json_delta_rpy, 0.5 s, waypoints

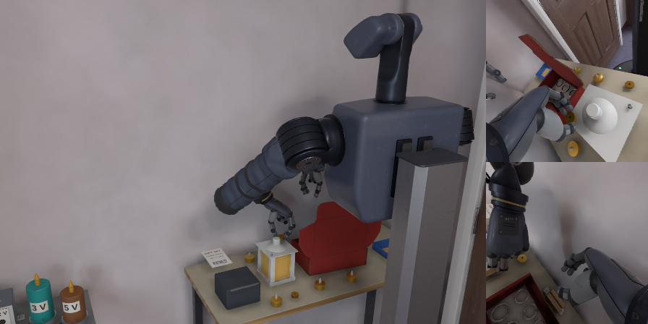R 555 -84 1040, 0 0 -100, 91 42 0, 29, tips 15 25 125, 24 69 126, 6 69 125, -10 40 66, -21 39 60. L 495 66 924, 0 1 -100, 38 92 1, 22, tips 14 -29 124, 24 -66 125, 6 -66 125, -10 -43 56, -22 -42 51. Camera -878 738 1721, 88 -34 -33, -36 -93 0

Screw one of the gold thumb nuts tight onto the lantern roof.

{"right": {"position": {"x": -0.2, "y": -0.8, "z": 0.2}, "thumb": {"thumb_x": 0.1, "thumb_y": 0.0, "thumb_z": 0.0}, "index": {"index_x": 0.0, "index_y": 0.1, "index_z": 0.0}, "middle": {"middle_x": 0.0, "middle_y": 0.1, "middle_z": 0.0}, "ring": {"ring_x": -0.1, "ring_y": 0.2, "ring_z": -0.2}, "little": {"little_x": 0.2, "little_y": 0.0, "little_z": 0.1}}, "left": {"position": {"x": -0.3, "y": -2.0, "z": 2.3}, "rotation": {"roll": -0.5, "pitch": -0.4, "yaw": 59.3}, "grip": 0.27, "thumb": {"thumb_x": 1.1, "thumb_y": 3.2, "thumb_z": 0.0}, "index": {"index_x": 0.1, "index_y": -1.7, "index_z": 0.0}, "middle": {"middle_x": -0.1, "middle_y": -2.5, "middle_z": 0.0}, "ring": {"ring_x": 0.1, "ring_y": 3.0, "ring_z": 6.7}, "little": {"little_x": 0.5, "little_y": 1.6, "little_z": 4.6}}}
